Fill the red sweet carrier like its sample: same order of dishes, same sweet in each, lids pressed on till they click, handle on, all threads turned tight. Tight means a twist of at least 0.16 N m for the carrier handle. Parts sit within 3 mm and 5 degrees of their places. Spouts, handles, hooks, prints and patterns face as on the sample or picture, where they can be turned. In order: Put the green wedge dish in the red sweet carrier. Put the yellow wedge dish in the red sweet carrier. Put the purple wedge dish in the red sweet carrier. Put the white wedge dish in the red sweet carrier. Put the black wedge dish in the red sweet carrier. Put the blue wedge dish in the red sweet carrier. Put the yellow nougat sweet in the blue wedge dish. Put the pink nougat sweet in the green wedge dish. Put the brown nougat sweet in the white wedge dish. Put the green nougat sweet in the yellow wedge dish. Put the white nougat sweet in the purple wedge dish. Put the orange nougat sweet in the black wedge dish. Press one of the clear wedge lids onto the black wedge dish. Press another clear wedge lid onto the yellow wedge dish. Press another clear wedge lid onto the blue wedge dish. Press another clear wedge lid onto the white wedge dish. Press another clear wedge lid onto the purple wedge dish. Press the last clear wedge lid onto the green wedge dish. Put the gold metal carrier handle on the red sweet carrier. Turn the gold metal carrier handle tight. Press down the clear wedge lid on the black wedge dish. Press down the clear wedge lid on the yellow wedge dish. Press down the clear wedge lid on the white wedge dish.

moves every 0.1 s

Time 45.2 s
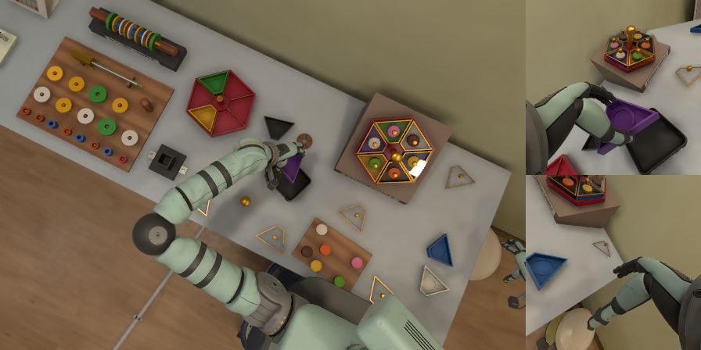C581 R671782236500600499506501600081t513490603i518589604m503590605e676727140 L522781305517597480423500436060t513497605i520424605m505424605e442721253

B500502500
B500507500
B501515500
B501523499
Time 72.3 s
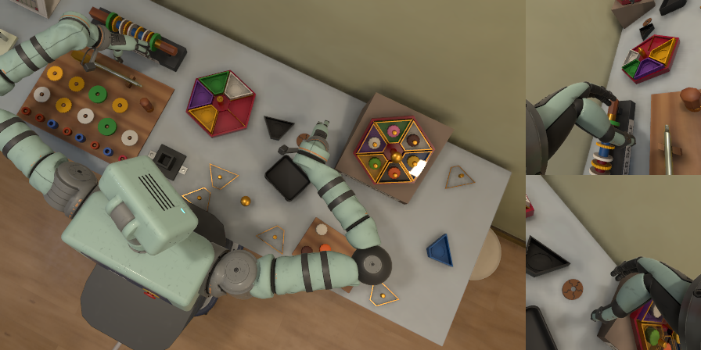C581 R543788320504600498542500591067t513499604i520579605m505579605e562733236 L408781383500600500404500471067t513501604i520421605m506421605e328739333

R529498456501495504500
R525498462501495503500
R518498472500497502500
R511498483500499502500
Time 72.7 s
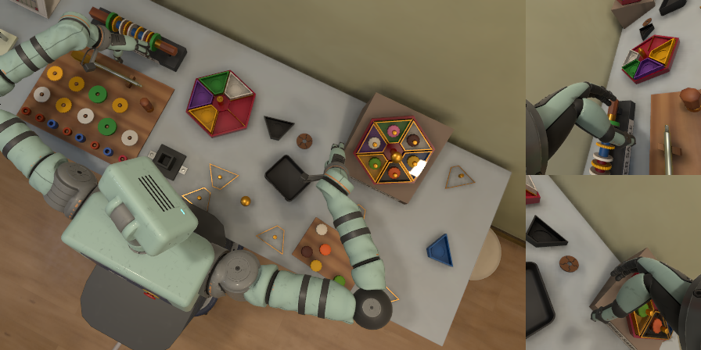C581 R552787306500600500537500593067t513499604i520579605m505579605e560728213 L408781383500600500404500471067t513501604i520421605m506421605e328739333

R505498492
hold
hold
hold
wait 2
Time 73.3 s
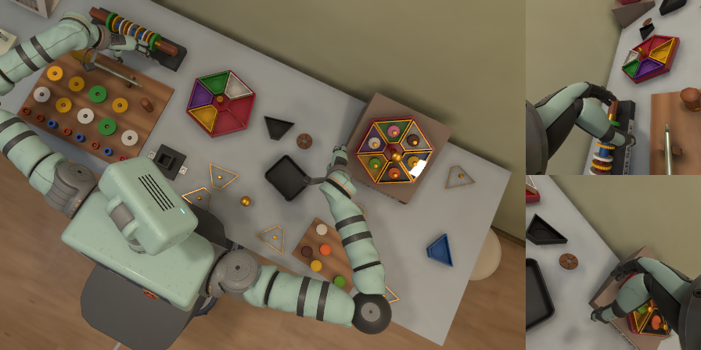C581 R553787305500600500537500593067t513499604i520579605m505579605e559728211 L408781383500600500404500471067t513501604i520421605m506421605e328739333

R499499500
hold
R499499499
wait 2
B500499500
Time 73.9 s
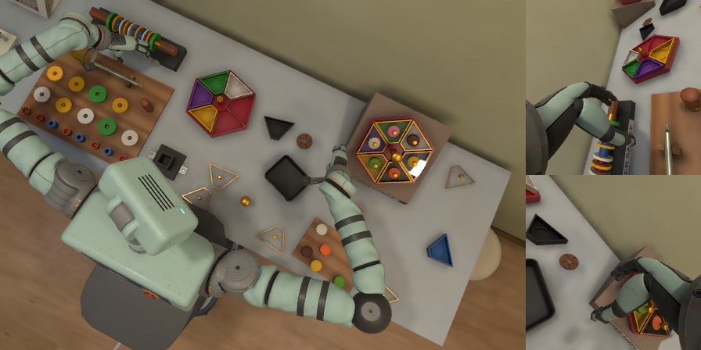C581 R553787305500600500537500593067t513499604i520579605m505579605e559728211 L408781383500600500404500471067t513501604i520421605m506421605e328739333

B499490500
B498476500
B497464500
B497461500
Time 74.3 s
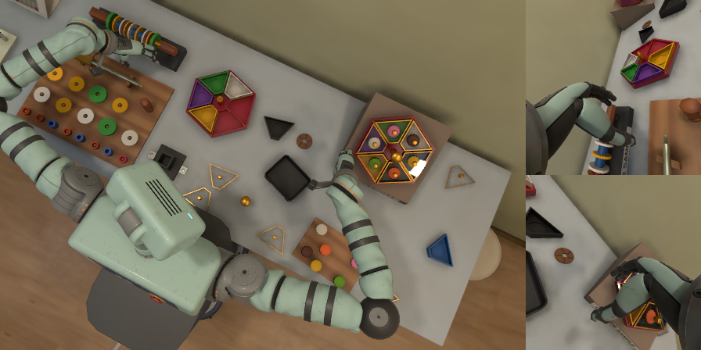C581 R560787300500600500537500593067t513499604i520579605m505579605e567728206 L415782379501600500404501471067t513501604i520421605m506421605e336739328

B497468500
B498482501
hold
hold
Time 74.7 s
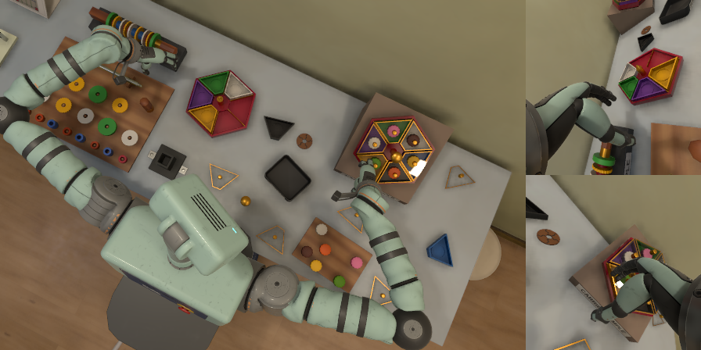C581 R571789295498600500537501593067t513499604i520579605m505579605e574727201 L427781374499600500404499471067t513501604i520421605m506421605e342737321

R486492497500499498500
R496498496 L492499494
L497500495
hold
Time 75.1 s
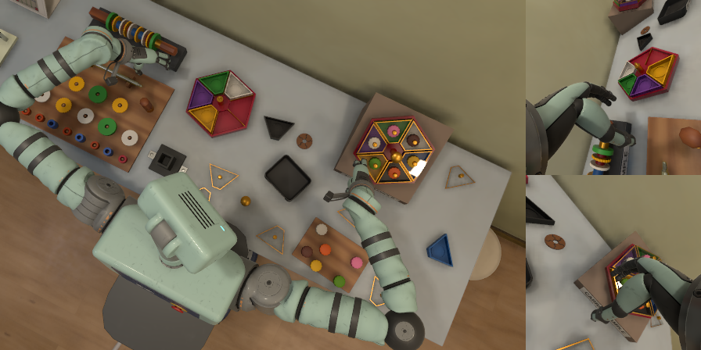C581 R568787295500600500536500593067t513499604i520579605m505579605e573727200 L423781373500600500404500471067t513501604i520421605m506421605e341735320

L496502498
hold
hold
R496499499 L499502495500498499500t500501500i500499500m500498500
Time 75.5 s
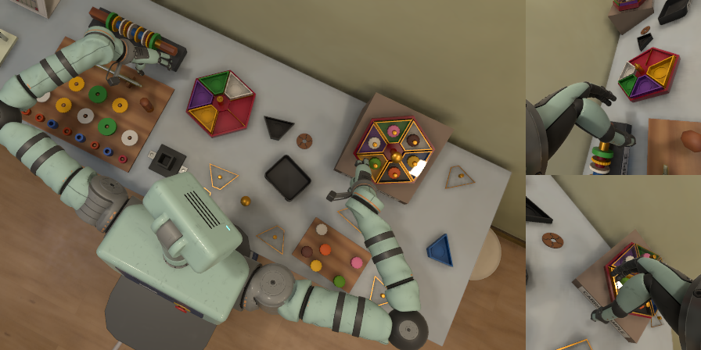C581 R569787295500600500536500593067t513499604i520579605m505579605e574727200 L424781374500600500404500471067t513501604i520421605m506421605e341734319

L509503492500495499500t500503500i500496500m500496500
L523504488500491499500t500503500i500497500
L536505484500487499500
L545506482500484499500
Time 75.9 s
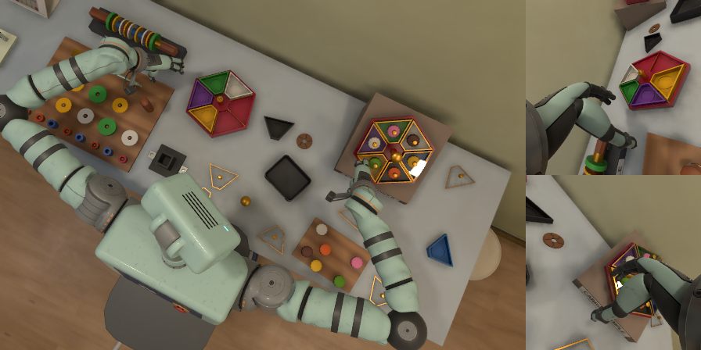C581 R569787295500600500536500593067t513499604i520579605m505579605e574727200 L435782369500600500409500459073t513504604i520418605m506418605e344739324

L550506480500482499500
L552506479501482499500
L553506479501482499500
L552505479500481499500
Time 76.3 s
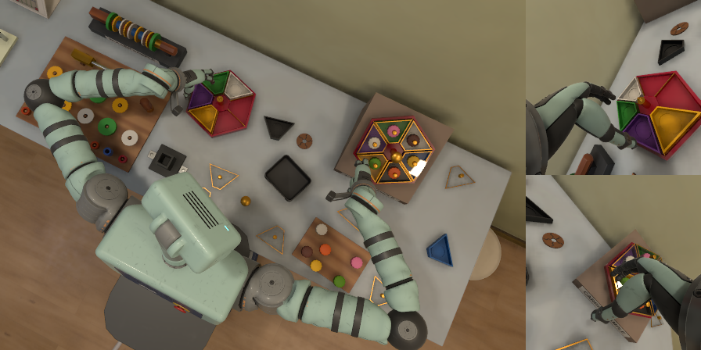C581 R569787295500600500536500593067t513499604i520579605m505579605e574727200 L459785360500600501423500436074t513504604i520418605m506417605e362749339

L552505479500481499500
L552506479500481499500
L552506479500481499500
L553505478500482499500
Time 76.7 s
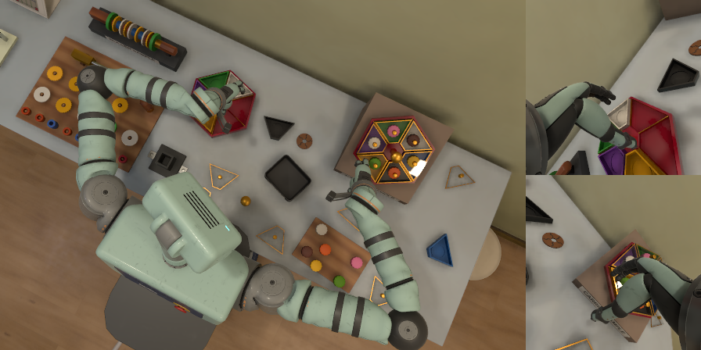C581 R569787295500600500536500593067t513499604i520579605m505579605e574727200 L483788350499600501444500417074t513504604i520418605m506417605e393751349

L553506478500482499500
L551508478500482499500
L548512479500483499500
L536523484500487499500
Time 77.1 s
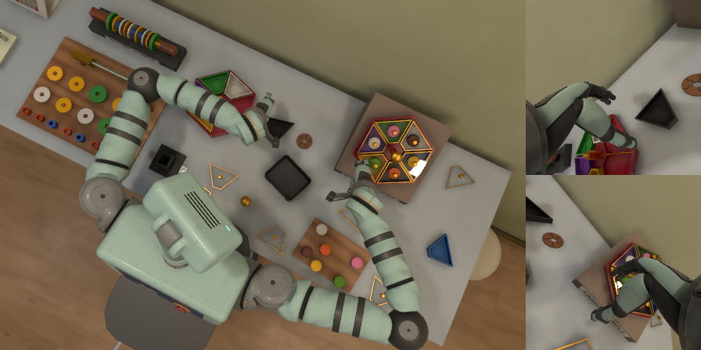C581 R569787295500600500536500593067t513499604i520579605m505579605e574727200 L506791341499600501468501405074t513504604i520418605m506417605e425747345

L522532490500491498500e542527481
L509529495499495498500e525529486
L500521498
L497511499
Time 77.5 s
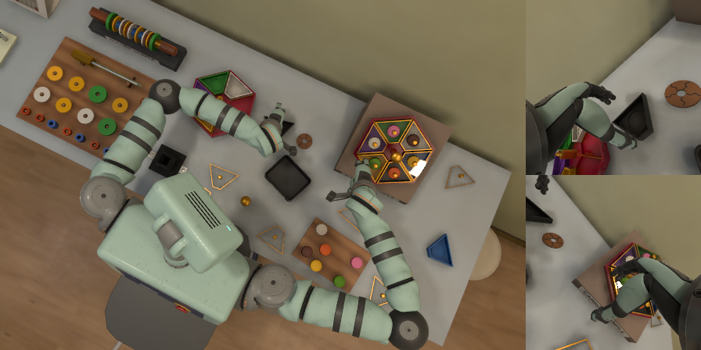C581 R569787295500600500536500593067t513499604i520579605m505579605e574727200 L513803339500600501476501403074t513504604i520418605m506417605e433755341

hold
hold
hold
hold
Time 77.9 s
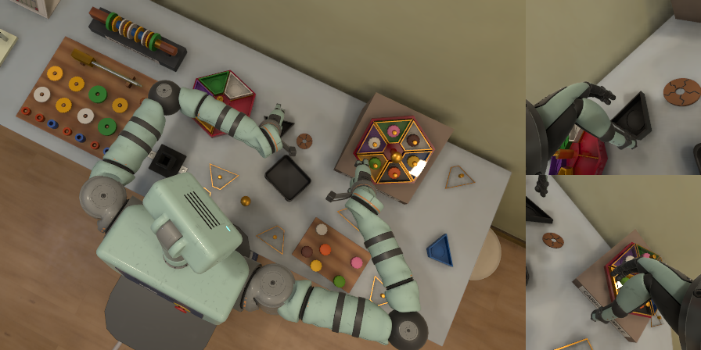C581 R569787295500600500536500593067t513499604i520579605m505579605e574727200 L513804339500600501476501403074t513504604i520418605m506417605e433756341

hold
L498504499
L500510499
L501516499499499500500
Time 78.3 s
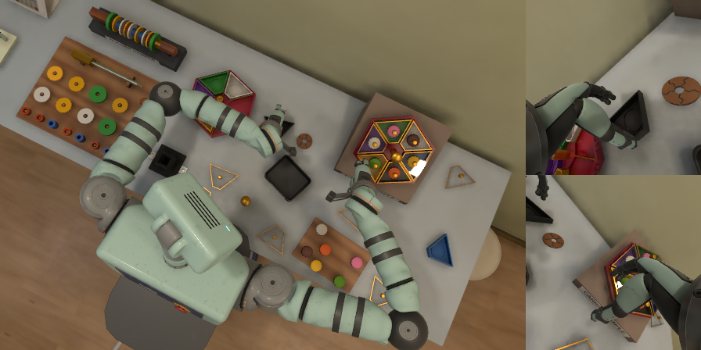C581 R569787295500600500536500593067t513499604i520579605m505579605e574727200 L514807339500600501476501403074t513504604i520418605m506417605e433757340

L501519499
L499517499
L498512499
L497506499
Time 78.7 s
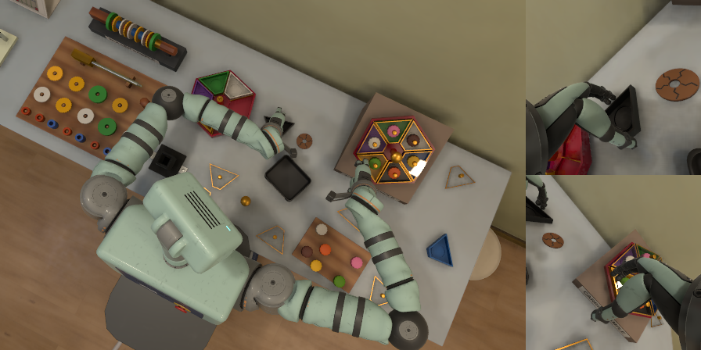C581 R569787295500600500536500593067t513499604i520579605m505579605e574727200 L514814339500600500477500403074t513504604i520418605m506417605e434762339

hold
L498499498
Lt500497500i500503500m500504500
Lt500494500i500505500m500506500
Li500505500
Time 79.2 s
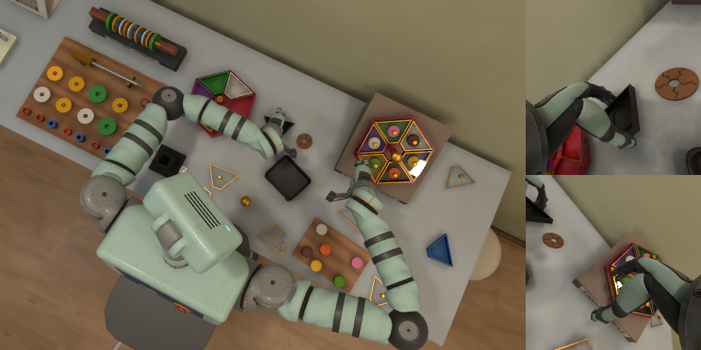C581 R569787295500600500536500593067t513499604i520579605m505579605e574727200 L514814339500600500477500403068t513501604i520421605m506421605e434762339

Lt500495500i500505500m500505500
Lt500495500i500505500m500505500
Lt500498500i500501500m500501500
Lt500491500i499503500m500503500
Lt500484500i499506500m500505500
Lt501481500i499508501m500508500
hold
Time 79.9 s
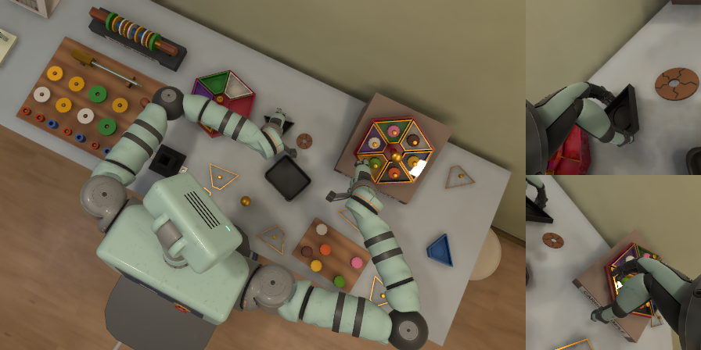C581 R569787295500600500536500593067t513499604i520579605m505579605e574727200 L514814339500600500477500403060t513496605i520423605m506423605e434762339

Lt501482499i500510500m500510499
hold
hold
L498492499
L498481499
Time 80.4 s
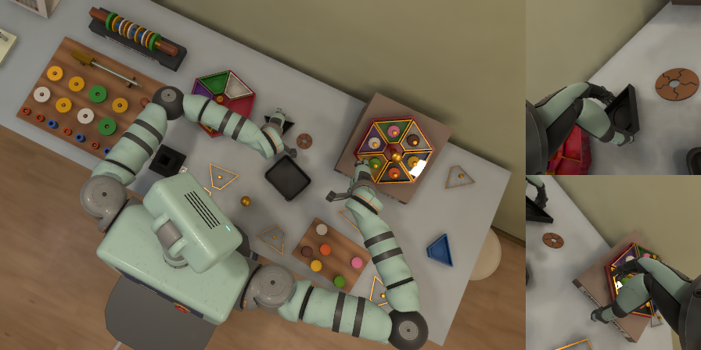C581 R569787295500600500536500593067t513499604i520579605m505579605e574727200 L515813339500600500477500403060t513497605i520424605m506424605e434761339

L497467498
L496457498500502500500
L492457500500511500500
L487464501500520500500
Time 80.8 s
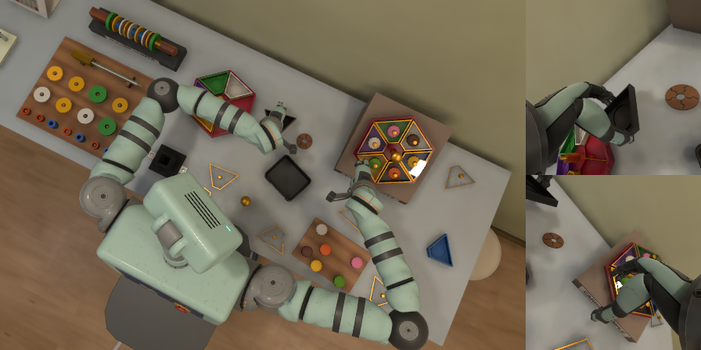C581 R569787295500600500536500593067t513499604i520579605m505579605e574727200 L513796339500600500470500405060t513497605i520424605m506424605e431752342

L484480502500526500500
L482494502500529500500
L482499502500530500500
L482500501500530500500
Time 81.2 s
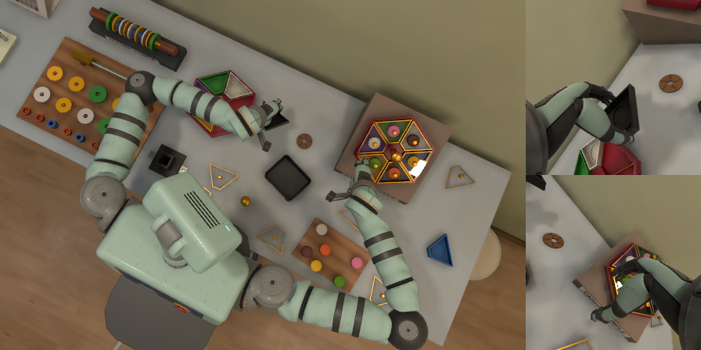C581 R569787295500600500536500593067t513499604i520579605m505579605e574727200 L507791340500600500433500426060t513497605i520424605m506424605e416755347

L482500501500530500500
L482500502499530500500
L482501502499530500500
L482501502500530500500
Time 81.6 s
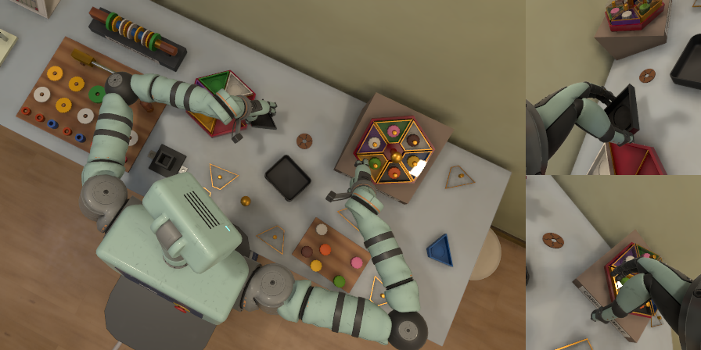C581 R569787295500600500536500593067t513499604i520579605m505579605e574727200 L499791341500600500407500464060t513497605i521424605m506424605e402760348

L482500502500530500500
L482500502500530500500
L482500502500530500500e505511498
L483500502500530500500e510511498
